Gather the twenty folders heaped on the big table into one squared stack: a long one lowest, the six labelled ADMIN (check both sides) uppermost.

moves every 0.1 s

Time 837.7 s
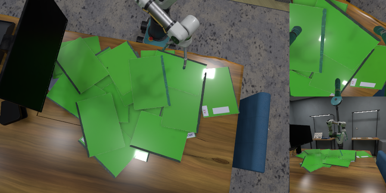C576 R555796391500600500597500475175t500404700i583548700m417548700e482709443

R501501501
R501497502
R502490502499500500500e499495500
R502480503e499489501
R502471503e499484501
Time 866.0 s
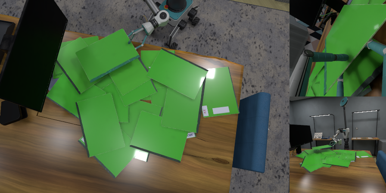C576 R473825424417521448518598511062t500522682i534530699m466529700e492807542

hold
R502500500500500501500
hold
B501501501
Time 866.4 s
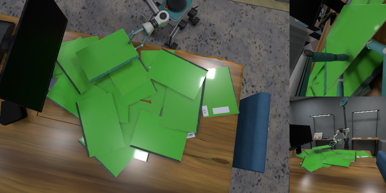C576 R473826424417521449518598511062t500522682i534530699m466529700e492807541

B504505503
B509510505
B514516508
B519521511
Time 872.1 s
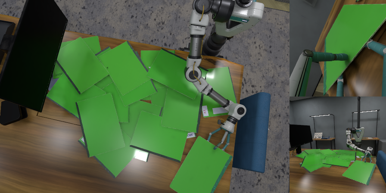C576 R612844250451524416512597521061t500515687i537530700m463530700e578814367

Rt500481510i514508499m486508499
Rt500493504i505503499m494504499
Rt500503500i497499500m503499500
Rt500506498i488493501m507496501
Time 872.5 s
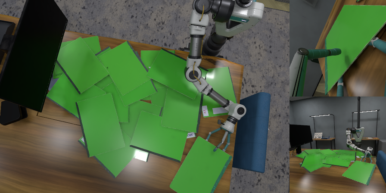C576 R612843250451524416512597521065t500504693i544536699m456535700e578814367

Rt500506497i484491500m507496500
Rt500503498i484490499m504497500
Ri488491499
Ri498496501
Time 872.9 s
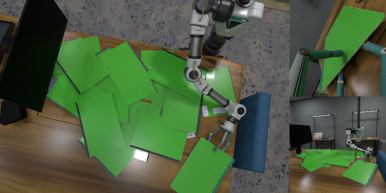C576 R612844250451524416512597521051t500509690i526525699m461532700e578814367

Ri510502501
Ri520509501
Ri520510500
Ri518511499
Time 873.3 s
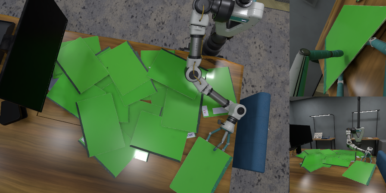C576 R612844250451524416512597521065t500509690i546534700m461532700e578814367

Ri505504499m501499500
Rt500483506i481481500m511487500
R500499500506500496500t500458509i482481500m508488499
R500498499514500491500t500457508i492489500m502490499
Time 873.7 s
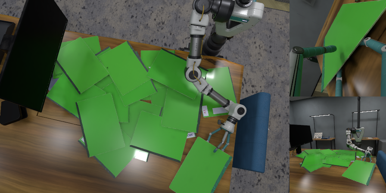C576 R612844249452528417514596524053t500480698i535521700m469521699e578814367

R502495501518500489500t500459503i508503500m489500500
R504495506518500489500t500475500i514507499m485505500
R508495512515500492500i509504500m486506500
R510495517511500494500t500495500i503502500m490505500
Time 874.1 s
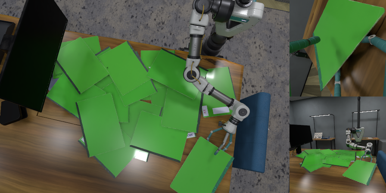C576 R613843252456549425525587542094t500447699i547527699m453526699e576811366

R512486520510500495500m495503500
R513475521510500494500i499499500m501500500
R510461515512496493500m503499500e493482489
R505452506515491492500m503499500
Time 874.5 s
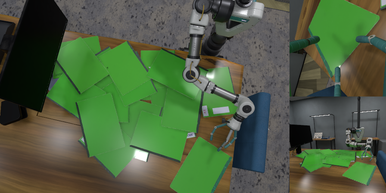C576 R617835258462561430529579554095t500447699i546527700m452527699e575810365

R498454494518484493500
R493463483519478493500
R490472475520473494500
R488477471520472494500
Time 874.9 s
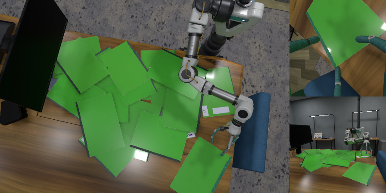C576 R616824253484578440518562576094t500447699i546527700m453527699e568799360

R489480473518474496500
R491484476515477497500
R496489484510484498500
R499494492505491499500
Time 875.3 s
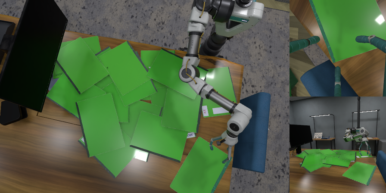C576 R614820246500588452500548588094t500447699i546527700m453527699e567786355

hold
hold
hold
hold
B496498496
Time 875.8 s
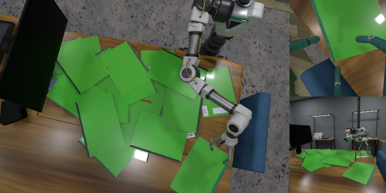C576 R614819246501588452499548588094t500447699i546527700m453527699e567785354

B487496489
R500500503500500500500 B476493480
B465491470
R499499503 B456489462
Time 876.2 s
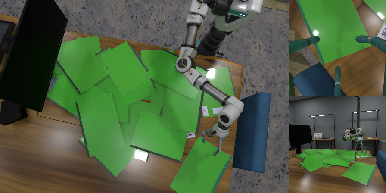C576 R599820260497588453505547588094t500447699i546527700m453527699e561785369

B448487456
B443486451
B439486448
B437486446
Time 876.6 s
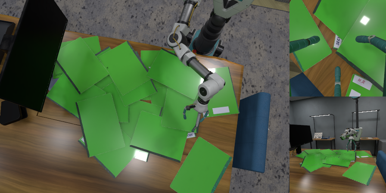C576 R572819295491588454518547586094t500447699i546527700m453527699e552785406

B437486446
B439486448
B443487451
R502501499 B449488456
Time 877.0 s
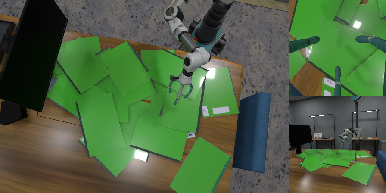C576 R551819333483588455532548582094t500447699i546527700m453527699e548785447

B457489463
B466491470
B476494479
B487496488
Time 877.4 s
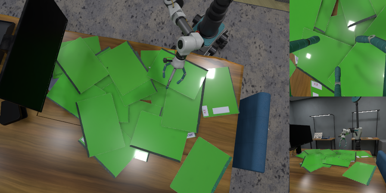C576 R542819355480588457538548579094t500447699i546527700m453527699e549785471

hold
hold
hold
hold
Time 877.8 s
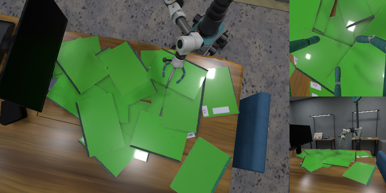C576 R542820355479588457538547579094t500447699i546527700m453527699e549785473

hold
hold
hold
hold
R501513494t500495500i504503500m496502500
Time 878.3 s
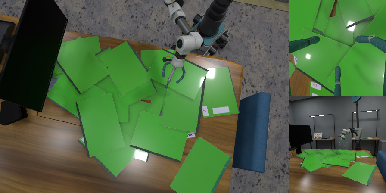C576 R541819355479588457538547579094t500447699i546527700m453527699e549785473

R500527487t500489500i509505500m491505500
R500542478500499500500t500485500i513508500m487507500
R500548475
R500547478500500500500i506503500m495503500
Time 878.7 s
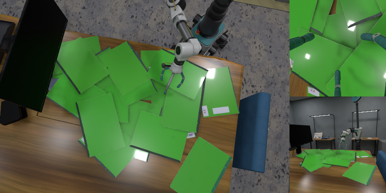C576 R541831349480588458538547580122t500432700i558534700m441534700e554786470

R500541484499502499500
R501531491499504498500
R501524496498504498500
R501515500499503499500
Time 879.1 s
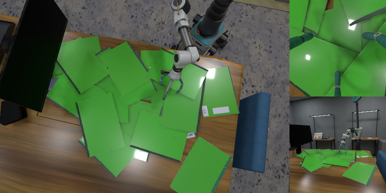C576 R541843344480588458542547578125t500431700i560534700m440534700e560788467

R502508502
R504502505
R507501511
R510501518
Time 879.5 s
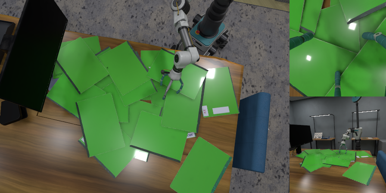C576 R542844346480588457543547577125t500431700i560534700m440534700e559791468

R512503523
R516503529
R519502533
R521502536
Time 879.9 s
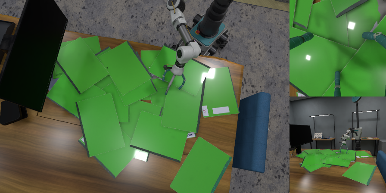C576 R546845355480588457543547577125t500431700i560534700m440534700e553798476

R522502537i500501500m500501500
R522502538
R522502538m500502500
R521502537
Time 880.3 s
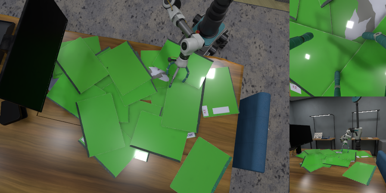C576 R553845367480588457543547577125t500431700i560534700m440533700e548805485

R520501535
R515497526501500501500m500503500
R512492518
R513482512499498503500
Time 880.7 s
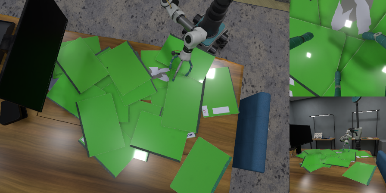C576 R558844377480588457542547577126t500431700i560535700m440535700e546809491

R520475513496496505500m499500500
R538482519489497509500
R556494526482500511500m500499500e511529519
R570507531478501512500e520540522
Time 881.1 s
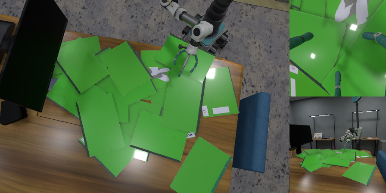C576 R568838382474581448536559573126t500431700i560535700m440535700e546813494

R576510533475502513500
R576511533475502513500
R572510531476502512500
R559508525480501510500
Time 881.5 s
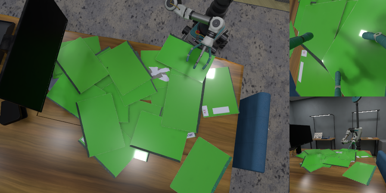C576 R592840392462559429527581552126t500431700i560535700m440535700e555826500

R545506518485501508500
R526504511491500505500
R514502505
R505501502
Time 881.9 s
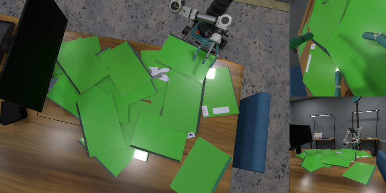C576 R603840396458546422521589540126t500431700i560535700m440535700e561830501

hold
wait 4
R501501499
hold
hold
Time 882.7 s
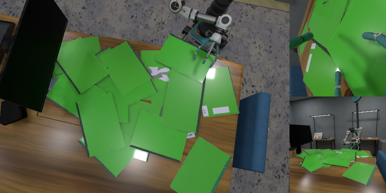C576 R603840396458546422521589540126t500431700i560535700m440535700e561830501

hold
R501501500 B499500500
B493496500
B481488501
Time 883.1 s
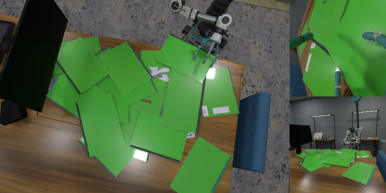C576 R604841398458546422521589541126t500431700i560535700m440535700e562830502

B468480501
B459475501
B454472501
B453472502
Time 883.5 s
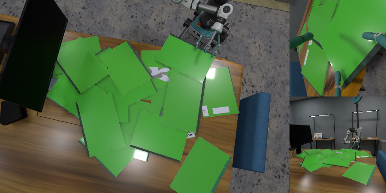C576 R608841420458546421521589540126t500431700i560535700m440535700e564830521

B457475502
B465480501
B476487500
B489495500
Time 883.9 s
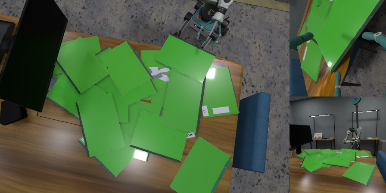C576 R611840436459545421521589540126t500431700i560535700m440535700e568830539

hold
hold
hold
hold
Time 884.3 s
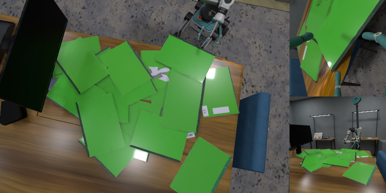C576 R612841434458546421521589541126t500431700i560535700m440535700e569830538

hold
hold
hold
hold
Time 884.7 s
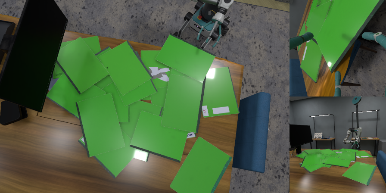C576 R611841435459546421521589540126t500431700i560535700m440535700e568830539

hold
R501513500496500502500t500505500i496498500m504497500
R501525500493501504500t500511500i491495500m509495500
R501536501490501506500t500512500i490494500m510494500
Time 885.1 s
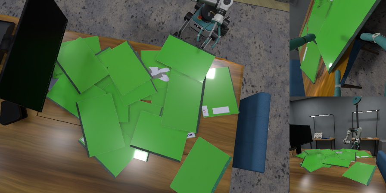C576 R611845434457541419519591536111t500439700i554531700m446531700e568831541

R501538499489501506500t500512500i490494500m510494500
R498531493491500505500t500512500i490494500m510494500
R494521487493500503500t500512500i490494500m510494500
R491511482t500512500i490494500m510494500
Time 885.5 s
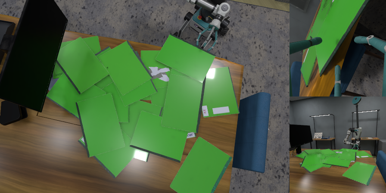C576 R609854432454530416514595526082t500454700i542524700m458524700e569833544

R490505481t500505500i490494500m510494500
R490501480t500505500i496498500m504497500
R490500480t500501500m501500500
R492498483t500509499i492495499m508495499
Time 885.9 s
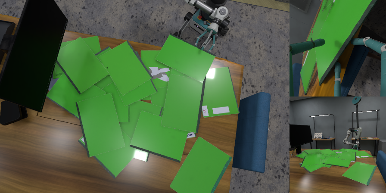C576 R606854425454529416514596525069t500460700i536521700m464521700e569832541

R494495487t500502500i498499500m502499500
R497492492t500506499i492495499m508495499
R499491496t500497500i503502500m497502500
R500493499
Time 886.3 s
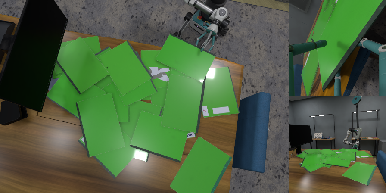C576 R604851422454529416514596526059t500464699i531518699m469518699e568830540

Rt500496501
hold
hold
hold
Rt500511501
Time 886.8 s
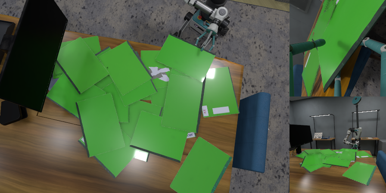C576 R604851422454529416514596526065t500461700i534520699m466520699e568830540

Rt500520496
Rt500522495
Rt500521494
Rt500519494
